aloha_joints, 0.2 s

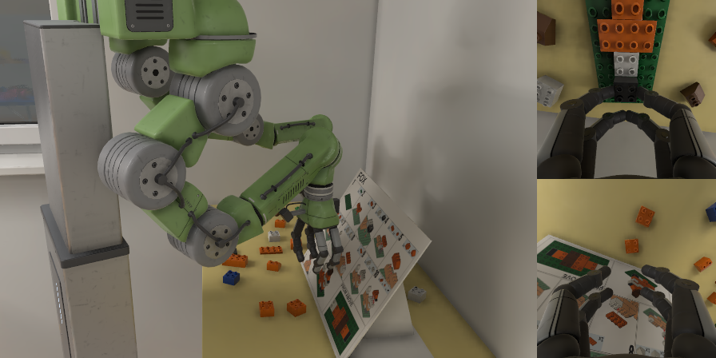R joints -12 -55 81 90 114 154 36, 335 -145 129, 0 0 -100, 0 100 0, 42, tips 18 -29 147, 18 29 147, -18 29 147, -18 -29 147. L joints 11 41 24 23 23 -101 7, 661 341 46, 4 14 -99, -97 24 0, 25, tips 19 19 146, 18 -22 147, -18 -5 141, -18 4 141. Torso joints 679. Base. Camera -244 -938 654, 47 82 -33, 87 -50 1
[0.186, 0.707, 0.416, 0.399, 0.405, -1.755, 0.122, 0.19, 0.019, 0.019, 0.146, 0.018, -0.022, 0.147, -0.018, -0.005, 0.141, -0.018, 0.004, 0.141, -0.204, -0.964, 1.412, 1.564, 1.998, 2.694, 0.632, 0.33, 0.018, -0.029, 0.147, 0.018, 0.029, 0.147, -0.018, 0.029, 0.147, -0.018, -0.029, 0.147, 0.679, 0.000, 0.000, 0.000]

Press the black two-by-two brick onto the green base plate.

[0.187, 0.719, 0.392, 0.394, 0.397, -1.730, 0.106, 0.08, 0.019, -0.013, 0.130, 0.020, 0.024, 0.120, -0.018, 0.022, 0.124, -0.018, -0.022, 0.124, -0.204, -0.965, 1.412, 1.564, 1.998, 2.694, 0.632, 0.33, 0.018, -0.029, 0.146, 0.018, 0.029, 0.146, -0.018, 0.029, 0.146, -0.018, -0.029, 0.146, 0.679, 0.000, 0.000, 0.000]
